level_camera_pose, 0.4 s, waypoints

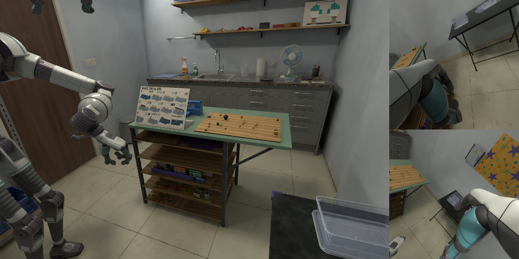R -360 -99 630, 0 100 0, 100 0 -2, 119, tips 21 -14 152, 30 130 154, 6 130 155. L -373 515 774, 0 100 1, -100 0 -2, 12, tips 24 -34 133, 26 -80 135, 8 -54 93. Base. Camera 1395, -2 41 91, 100 4 0
R410475407500600500600500498119t500500500i500500500m500500500 L407629443500600501400500498012t500500500i500500500m500500500 B500500500

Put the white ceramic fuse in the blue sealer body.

L405656433500600501400500498011t500499500i500502499m500499500
